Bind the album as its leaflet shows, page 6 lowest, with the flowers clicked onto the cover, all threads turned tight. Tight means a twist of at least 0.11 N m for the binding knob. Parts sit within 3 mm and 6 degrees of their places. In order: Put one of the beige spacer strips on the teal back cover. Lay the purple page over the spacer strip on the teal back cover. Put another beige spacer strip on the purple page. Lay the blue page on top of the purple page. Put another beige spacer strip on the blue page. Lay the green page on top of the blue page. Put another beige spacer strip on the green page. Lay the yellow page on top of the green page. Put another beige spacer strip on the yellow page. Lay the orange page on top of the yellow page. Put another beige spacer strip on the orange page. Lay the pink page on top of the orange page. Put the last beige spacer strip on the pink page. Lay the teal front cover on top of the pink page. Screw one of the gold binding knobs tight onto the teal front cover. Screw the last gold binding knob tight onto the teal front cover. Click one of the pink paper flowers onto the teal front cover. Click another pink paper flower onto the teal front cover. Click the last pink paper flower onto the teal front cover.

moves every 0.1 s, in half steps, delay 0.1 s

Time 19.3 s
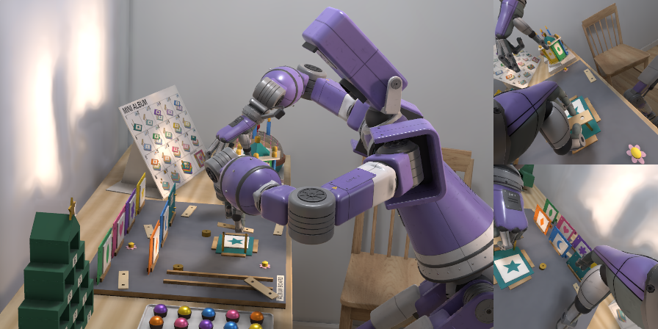C517 R500651739500600500407500463096t515488623i523606624m506606625r490540566e555605817 L508676685516599499491500400009t517470607i518438608m506455563r490457557e541633603

L498504501498502485500
L500508500
L500510500
L500512500
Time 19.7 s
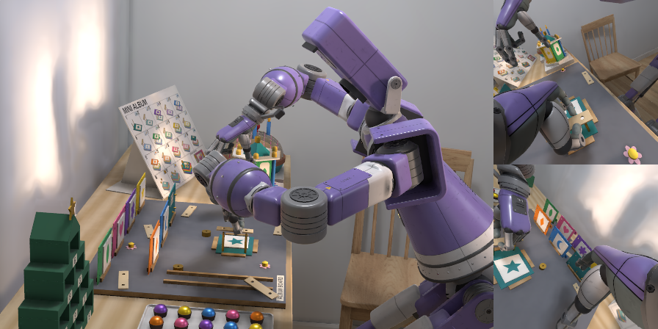C517 R500651739500600500407500463096t515488623i523606624m506606625r490540566e555605817 L508677685525597497490500401009t517470607i518438608m506455563r490457557e538635607

L500514500
L500514500
L500514500
L500512500
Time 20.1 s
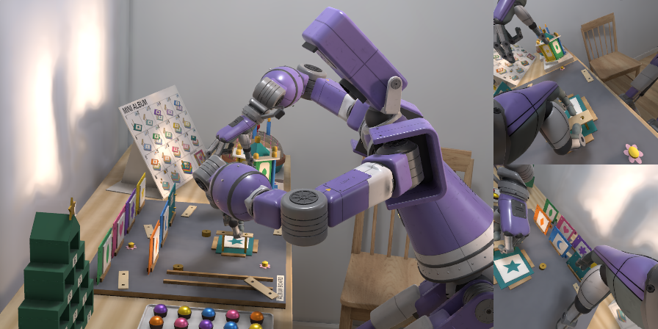C517 R500651739500600500407500463096t515488623i523606624m506606625r490540566e555605817 L508680685525597497490500401009t517470607i518438608m506455563r490457557e538636607

L500508500
hold
hold
hold
